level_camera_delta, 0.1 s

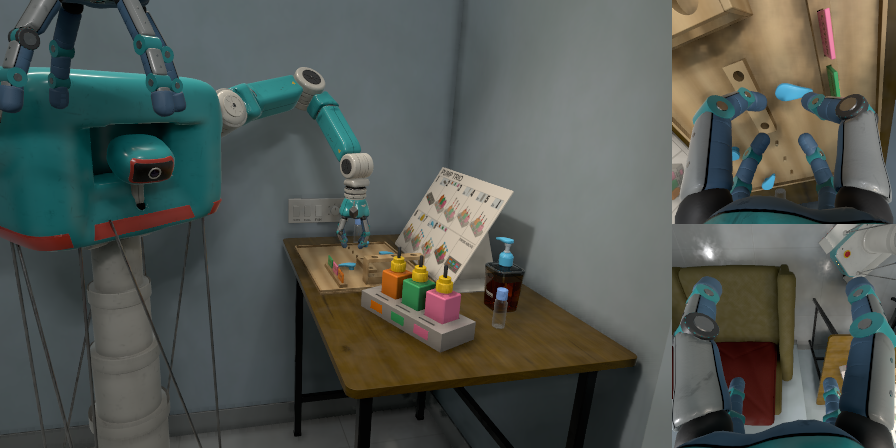R -193 6 410, 0 100 0, 54 0 84, 126, tips 0 -73 123, 72 0 123, 0 72 123, -72 0 123. L 60 385 1267, 0 100 0, -76 0 -65, 46, tips 0 30 123, 29 0 123, 0 -29 123, -30 0 123. Base. Camera 1222, 1 26 97, 100 -3 0

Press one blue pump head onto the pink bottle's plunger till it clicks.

R500500500 L500516499501498499499t500500500i500500500m500500500r500500500 B500500500
